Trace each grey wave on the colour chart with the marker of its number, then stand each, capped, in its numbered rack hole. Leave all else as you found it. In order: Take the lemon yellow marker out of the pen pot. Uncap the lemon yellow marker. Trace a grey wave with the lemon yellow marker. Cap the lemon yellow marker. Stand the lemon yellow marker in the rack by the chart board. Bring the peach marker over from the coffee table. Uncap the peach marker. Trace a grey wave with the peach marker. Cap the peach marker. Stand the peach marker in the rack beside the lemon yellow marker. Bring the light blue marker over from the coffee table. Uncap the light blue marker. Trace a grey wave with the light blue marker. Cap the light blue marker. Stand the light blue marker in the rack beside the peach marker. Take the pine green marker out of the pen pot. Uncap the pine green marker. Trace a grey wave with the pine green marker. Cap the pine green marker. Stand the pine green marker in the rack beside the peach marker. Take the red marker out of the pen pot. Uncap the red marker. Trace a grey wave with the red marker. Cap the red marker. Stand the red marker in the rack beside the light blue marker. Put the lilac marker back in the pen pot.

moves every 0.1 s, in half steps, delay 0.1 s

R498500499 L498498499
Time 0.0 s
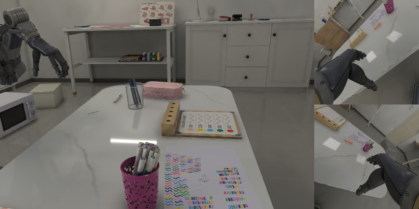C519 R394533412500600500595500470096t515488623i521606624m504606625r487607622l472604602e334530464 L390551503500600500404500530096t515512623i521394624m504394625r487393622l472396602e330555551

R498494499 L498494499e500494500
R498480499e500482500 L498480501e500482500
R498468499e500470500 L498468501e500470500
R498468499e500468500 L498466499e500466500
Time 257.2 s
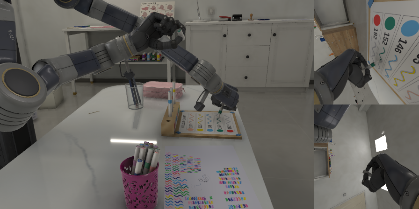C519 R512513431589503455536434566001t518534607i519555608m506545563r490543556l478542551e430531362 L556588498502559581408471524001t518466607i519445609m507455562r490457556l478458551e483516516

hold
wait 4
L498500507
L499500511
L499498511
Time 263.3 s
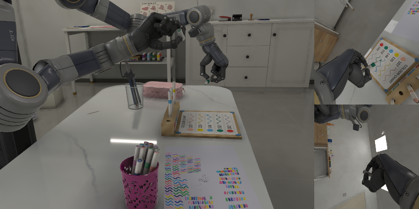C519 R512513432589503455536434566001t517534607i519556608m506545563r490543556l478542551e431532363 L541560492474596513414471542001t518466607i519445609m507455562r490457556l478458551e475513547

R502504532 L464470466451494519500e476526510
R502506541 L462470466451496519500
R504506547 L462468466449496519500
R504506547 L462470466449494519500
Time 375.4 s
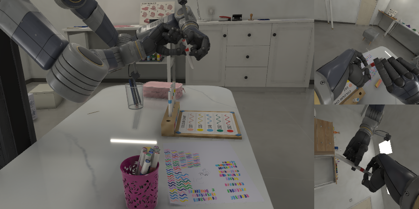C519 R518522459591510460536436568003t518533606i519558608m506545563r490543556l479542551e454526383 L518533465449555434417491556000t517464606i521444609m507455562r490457556l478458550e458534545

Rt500496500i499509499m500500506r500500504l500498505 Lt500494497i498508496
Ri499505499m500500506r500499504l500499504 Li501507496l500500501
Rm500500506r500497504l500499503 Lt501494497
Ri500499500m500499505r500497504l500500502 Li501506496
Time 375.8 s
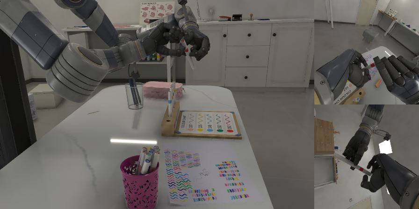C519 R518522458591510460536436568012t517528606i517566607m506544569r490542560l478540555e454526383 L518533465449555434417491556000t516465606i518445609m507455562r490457556l478458551e458534545

R492498502t499491500i499508500m500499504r500499504 Lt501495498
R481498507r500501503l500500502e503500505 Lm500500501
R468496512r500500502e503502512 Li501506497l501501500
R455494518m500500501r500500502l500500502 Lr500501501
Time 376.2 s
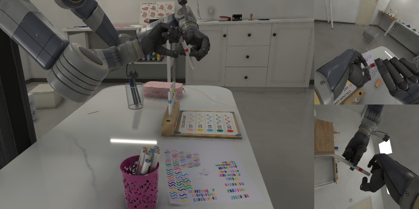C519 R515522460591510460536436568023t517521606i517573607m506543574r490541564l478540557e454526383 L518533465449555434417491556001t516465606i518445609m507455563r490456556l478458551e458534545

R453494518 Lm500500501
R462494514l501499502 Ll500500501
R477496508
R490498503
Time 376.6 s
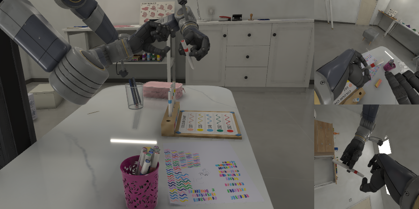C519 R507521463591510460536436568024t517520606i516574607m506543574r490540566l478539559e454528387 L518533465449555434417491556001t516465606i518445609m507455563r490458556l478459551e458534545

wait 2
Rt500500501i500501502
Rt501495508i500508510m499501511
Rt501485516i501519517m498510532
Rt500475516i505526514m499538547
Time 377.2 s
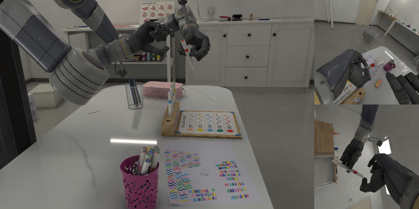C519 R506521463591510460536436568027t517518609i516577611m506543577r490540566l479539560e453529387 L518533465449555434417491556001t516465606i518445609m507455564r490457557l478458552e458534545

Rt499475509i507521506m501560538
Ri506510500m502546518
Rt498492498i503504499m502529502
hold
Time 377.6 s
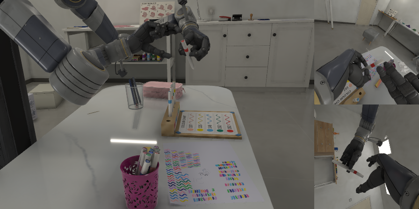C519 R506521463591510460536436568094t517491624i522604625m506596626r490540566l479539560e453529387 L518533465449555434417491556001t516465606i518445609m507455564r490457557l478458552e458534545

hold
R498496499503500505500t499506501i500495501m500498500
R498492499511498510500t500516501i500488501m500488500
R497490497518494514500t500516501i500487501 L498500501
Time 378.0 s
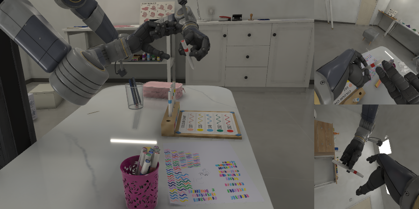C519 R506521463591512460537436567096t515489623i523605625m507605625r490540566l479539560e453529387 L518533465449555434417491556001t516465606i518445609m507455564r490457557l478458552e458534545

R498486492523494519500t500513500i500488500m500488500
R497484490526494522500t500513500i500488500m500488500 L498500501
R496484493528492522500t500514500i500488500m500488500e493504489
R498484492528492522500t500514500i500488500m500488500e493502489 L498500501
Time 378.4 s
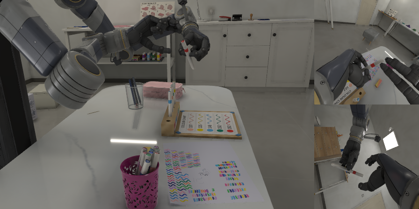C519 R506519463590527466543432559070t515506624i523590625m507591625r490540566l479539560e451531386 L518533465449555434417491556001t516465606i518445609m507455564r490457557l478458552e458534545

R500482492529492524500t500511500i500488500m500488500 L498500501498500501500
R498484492529492524500t500509500i500488500m500488500
R497484490529494524500t500498500i500499500m500499500
R497484490529494524500t500504499i500497499m500497499r500500498l500501499 L500500500
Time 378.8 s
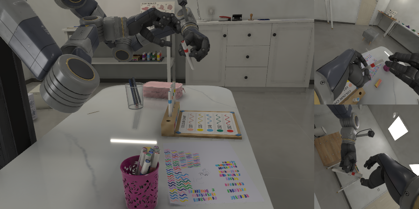C519 R506516461584552482554429545036t515523624i523572626m506574625r490540566l479539560e449532383 L518533465449554433417491556001t516465606i518445609m507455564r490457557l478458552e458534545

R499486490529492524500t500503500i500496500m500495500r499500500l500501500
R501488489528492522500t500503500i500495500m500495500 L498500501
R503492489528494522500t500499500i501500500m500499500r500500501l500500501e490500484
R507496488529492524500t500504499i500498499m500498499r500500499l500500499 L498500501
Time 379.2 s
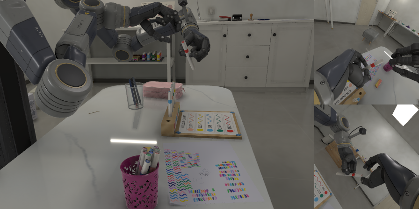C519 R506514460573568500564431533028t515525624i523568625m506569625r490540566l479540559e446534382 L519534465449554433417491556001t516465606i518445609m507455564r490457557l478458552e458534545

R511498487527492524500t500501500i500499500m500498500r501500500l500499500 L498502501498502501500
R512500484527494524500t500503500i500498500m500498500r500500499
R512500484528494522500t500504500i500497500m500498500r500500497l501500498 L498500501500500500500
R511500485528492522500t500498500i500501500m500501500r500500501l501500500
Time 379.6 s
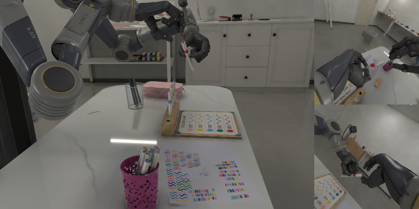C519 R508514458559578519575438523026t515527624i524567625m506567625r490540566l478539559e443534378 L518534466448553433418491557001t516465606i518445609m507455564r490457557l478458552e458534545

R511502487529492524500t500498500i500501500m500501500
R513502486529492524500m500501500r500500502
R513502486529492524500
R511504487526494522500e489498482
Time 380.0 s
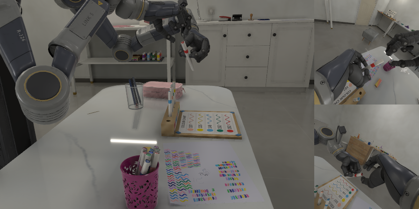C519 R510515456543581540584448515026t515526624i524567625m506568625r490540566l479539559e439535375 L518534466448553433418491556001t516465606i518445609m507455564r490457557l478458552e458534545

R509504487526494520500
R508502490521494515500
R504500493513496511500
hold
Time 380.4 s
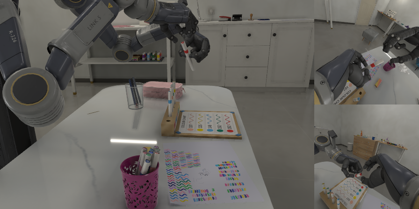C519 R512516454530578555590458510026t515526624i524567625m506568625r490540566l479539559e436535372 L518534466448553433418491556001t516465606i518445609m507455564r490457557l478458552e458534545

hold
hold
hold
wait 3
R497504505499502498500
